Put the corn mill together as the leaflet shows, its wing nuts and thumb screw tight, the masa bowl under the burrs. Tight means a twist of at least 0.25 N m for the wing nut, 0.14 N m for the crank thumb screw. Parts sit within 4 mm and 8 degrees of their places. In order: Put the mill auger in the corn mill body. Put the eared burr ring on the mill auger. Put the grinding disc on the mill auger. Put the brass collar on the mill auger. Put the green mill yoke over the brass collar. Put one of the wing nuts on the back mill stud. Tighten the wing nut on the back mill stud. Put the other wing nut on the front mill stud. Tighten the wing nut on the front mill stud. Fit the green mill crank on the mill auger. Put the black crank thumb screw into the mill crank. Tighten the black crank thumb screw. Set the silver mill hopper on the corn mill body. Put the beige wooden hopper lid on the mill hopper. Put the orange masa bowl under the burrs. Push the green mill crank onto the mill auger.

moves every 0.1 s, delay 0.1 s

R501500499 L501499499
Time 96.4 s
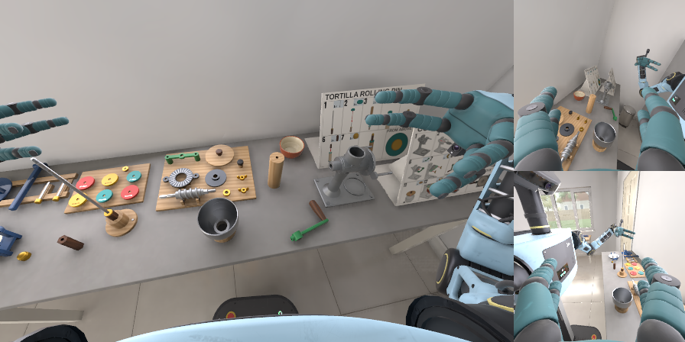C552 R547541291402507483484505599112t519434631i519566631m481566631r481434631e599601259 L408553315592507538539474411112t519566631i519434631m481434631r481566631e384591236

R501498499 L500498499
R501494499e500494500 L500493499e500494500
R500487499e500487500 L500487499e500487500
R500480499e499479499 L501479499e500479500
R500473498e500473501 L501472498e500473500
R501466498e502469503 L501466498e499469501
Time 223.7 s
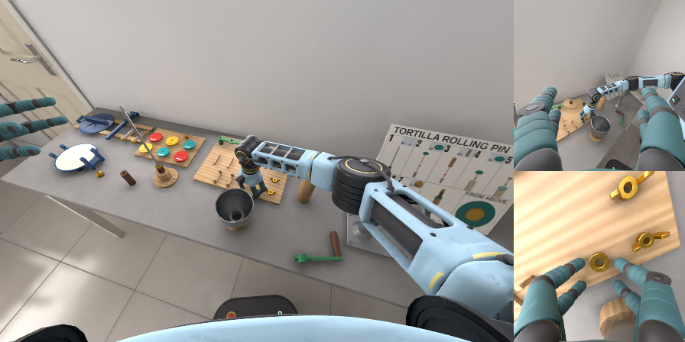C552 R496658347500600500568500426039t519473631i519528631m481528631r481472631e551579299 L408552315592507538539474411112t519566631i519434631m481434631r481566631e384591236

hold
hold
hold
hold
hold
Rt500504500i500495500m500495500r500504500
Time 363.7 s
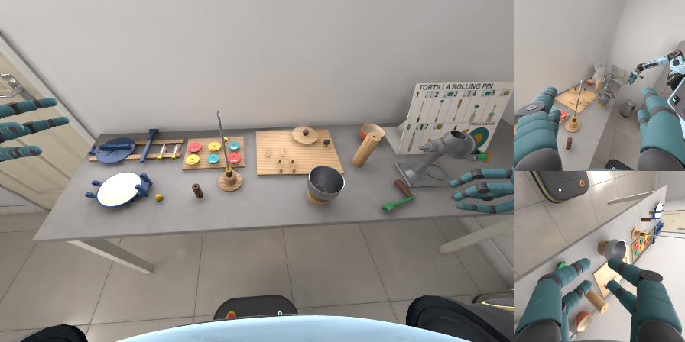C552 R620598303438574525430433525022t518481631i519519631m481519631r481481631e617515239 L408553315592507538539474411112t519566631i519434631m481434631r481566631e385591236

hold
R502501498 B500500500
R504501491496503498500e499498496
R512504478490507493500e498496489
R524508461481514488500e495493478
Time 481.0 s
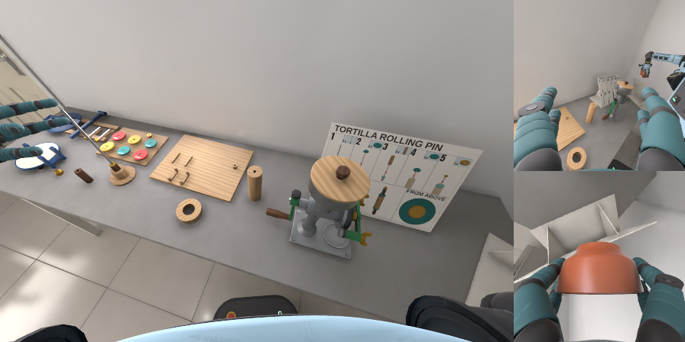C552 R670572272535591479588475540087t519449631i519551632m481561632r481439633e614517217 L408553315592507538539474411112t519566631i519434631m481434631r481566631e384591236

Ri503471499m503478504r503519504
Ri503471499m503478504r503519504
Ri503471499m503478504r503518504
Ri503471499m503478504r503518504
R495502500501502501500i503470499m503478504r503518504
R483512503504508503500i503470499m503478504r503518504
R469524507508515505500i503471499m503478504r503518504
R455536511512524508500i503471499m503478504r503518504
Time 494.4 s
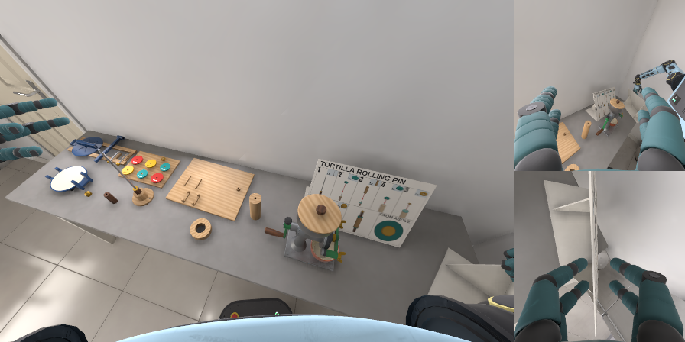C552 R670634264533587463558450436031t518476631i519523631m481524631r481476631e624533237 L408553315592507538539474411112t519566631i519434631m481434631r481566631e384591236

R499500498
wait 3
R500509498
R502519497
R504526495501500500500
R505526494
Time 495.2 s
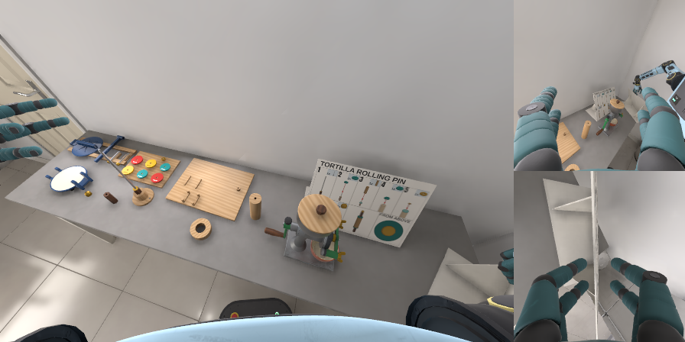C552 R670638263533587463558450436032t518476631i519524631m481524631r481476631e624535238 L408553315592507538539474411112t519566631i519434631m481434631r481566631e384591236

R506523493
R506519492
R504513493
hold
hold
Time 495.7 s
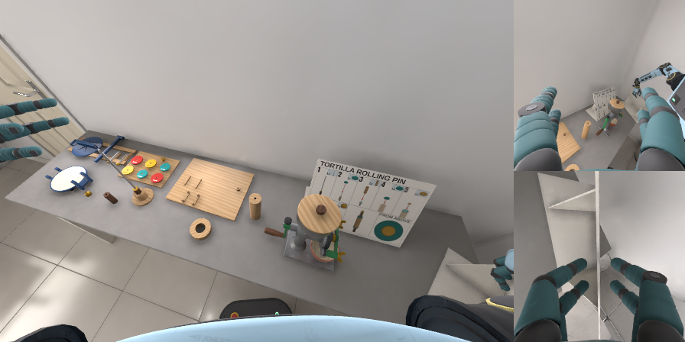C552 R672646261533587463558451436032t518476631i519524631m481524631r481476631e625541240 L408553315592507538539474411112t519566631i519434631m481434631r481566631e384591236

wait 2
Rt500504500i500495500m500495500r500506500
hold
Rt500504500i500495500m500495500
Rt500504500i500495500m500495500r500506500
Rt500504500i500495500m500495500r500506500
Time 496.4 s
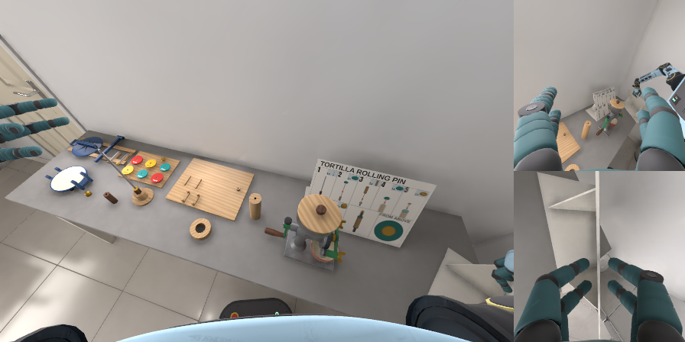C552 R673646261533587463558451436024t518480631i519519631m481519631r481481631e625541240 L408553315592507538539474411112t519566631i519434631m481434631r481566631e384591236

Rt500504500i500495500m500495500r500506500
Rt500504500i500495500m500495500r500506500
Rt500504500i500495500m500495500r500506500
Rt500504500i500495500m500495500r500506500
Rt500504500i500495500m500495500r500506500
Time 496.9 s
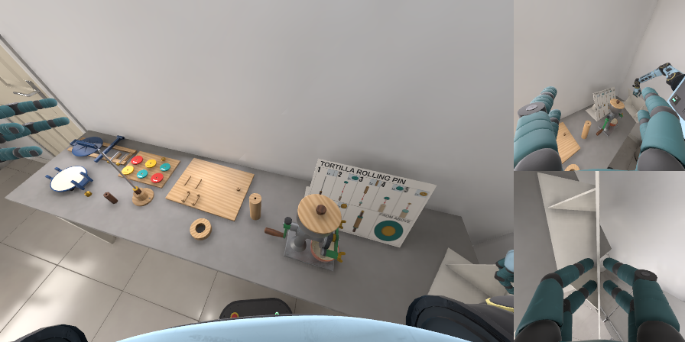C552 R673646261533587463558451436011t518486631i519512631m481512631r481489631e625541240 L408553315592507538539474411112t519566631i519434631m481434631r481566631e384591236

Rt500504501i500495500m500495500r500501500
Rt500504500i500495500m500495500
Rt500505500i500499500m500499500r500500499
Ri500498499m500499499r500503498
Rt500508496i500487493m500487493r500515493
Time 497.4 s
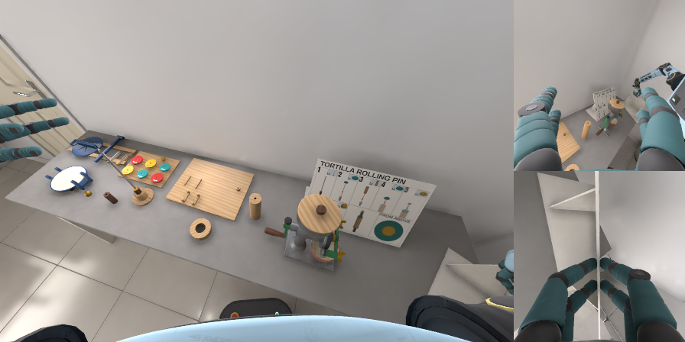C552 R673646261533587464558451435000t518492632i519508632m481508632r481491632e625541240 L408553315592507538539474411112t519566631i519434631m481434631r481566631e384591236

Rt500515492i500475486m500476486r500526486
Rt500519488i500468479m500469480r500532480
Rr500530480
R500496499
R499491501500501500500i500470480
R497489504500504499500
R492490508500509499500
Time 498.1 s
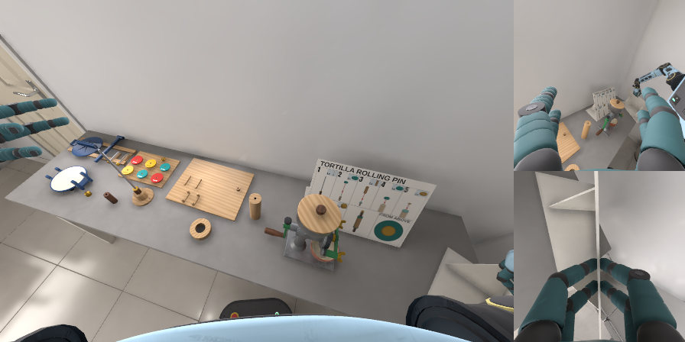C552 R673646261533587463558451435000t518493630i519505631m481506630r481493631e625541240 L408553315592507538539474411112t519566631i519434631m481434631r481566631e384591236

R487493512500514500500
R484496515500518500500
R483498517500521500500
R482499518500522500500
R482499519500522500500
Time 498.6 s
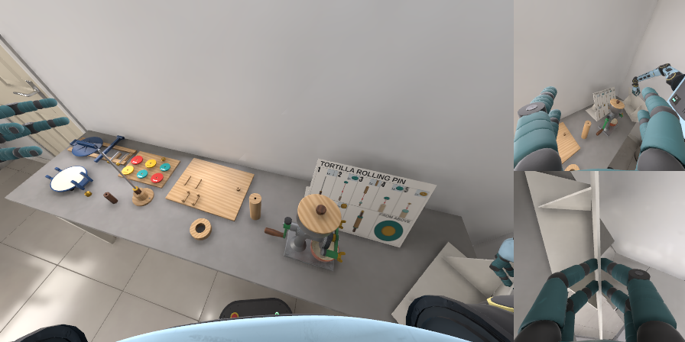C552 R668643266526587458546451426000t518493630i519505631m481506631r481493631e625543241 L408553315592507538539474411112t519566631i519434631m481434631r481566631e384591236

R482499519500522500500
R482499519500522500500
R482499519500522500500
R481499518500522500500
R481499518500522500500
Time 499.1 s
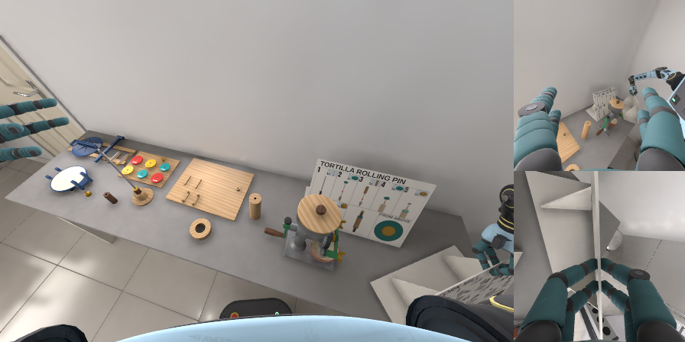C552 R662643273512587452521451416000t518493630i519505631m481506631r481493631e625552244 L408553315592507538539474411112t519566631i519434631m481434631r481566631e384591236

R481499518500522500500
R482499518500522500500
R482498519500522500500
R482499518500522500500
R483499517500521500500
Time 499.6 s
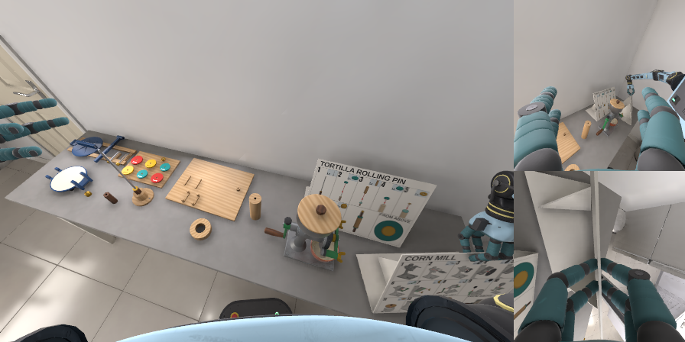C552 R654643281497587451495451413000t518493630i519505631m481506631r481494631e624560248 L408553315592507538539474411112t519566631i519434631m481434631r481566631e384591236

R484499515500518500500
R488500511500514500500
R493503506500509500500
R498504502
Rt500518490i500471480m500470479r500529482
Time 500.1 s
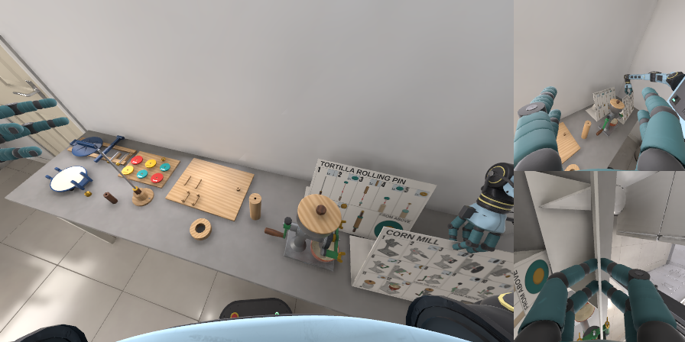C552 R649644287486587453475451417000t518493630i519505631m481506631r481494631e623565252 L408553315592507538539474411112t519566631i519434631m481434631r481566631e384591236

hold
R500500498500500499500
hold
hold
hold
